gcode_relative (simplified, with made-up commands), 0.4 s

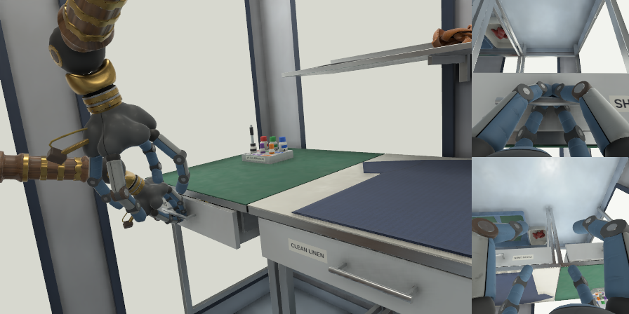R 430 -192 919, 31 8 -95, 66 70 28, 109, tips 0 -64 179, 65 0 179, 0 64 179, -64 0 179. L 692 190 715, 71 0 -71, -50 70 -50, 1, tips 0 13 179, 9 3 178, 1 -8 178, -8 2 179. Base. Camera 164 -813 1083, 61 77 -17, 77 -63 -11

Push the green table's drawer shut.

T1 G91 G1 X0.0 Y0.0 Z0.0 A0.0 B0.0 C0.0 S108.8
T2 G91 G1 X10.3 Y-0.3 Z0.0 A0.0 B0.0 C0.0 S0.0
